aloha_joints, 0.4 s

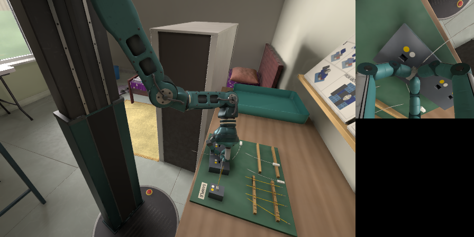R joints -52 16 66 -37 -93 -75, 352 250 49, -4 1 -100, -62 78 3, 13, tips 0 -16 136, 13 7 136, -12 7 136. Torso joints 834. Base. Camera 485 -271 572, -47 68 -55, 82 58 2
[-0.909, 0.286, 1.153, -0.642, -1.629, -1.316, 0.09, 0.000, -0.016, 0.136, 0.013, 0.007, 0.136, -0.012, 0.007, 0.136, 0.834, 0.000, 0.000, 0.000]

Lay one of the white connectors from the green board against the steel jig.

[-0.911, 0.291, 1.107, -0.645, -1.585, -1.310, 0.06, 0.000, -0.013, 0.134, 0.012, 0.005, 0.135, -0.013, 0.005, 0.136, 0.834, 0.000, 0.000, 0.000]
